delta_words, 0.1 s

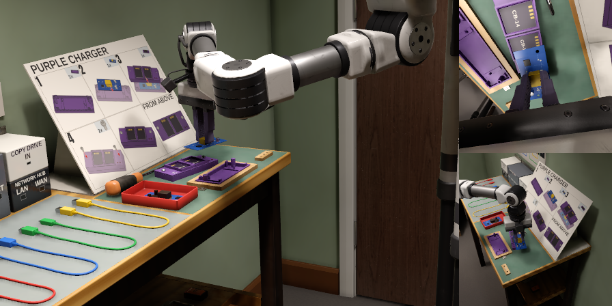R -77 455 1658, 0 100 1, -73 -1 68, 17. Camera 518, -1 29 96, 100 5 0

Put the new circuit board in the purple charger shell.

R right 17 near 51 ccw 7 close 7
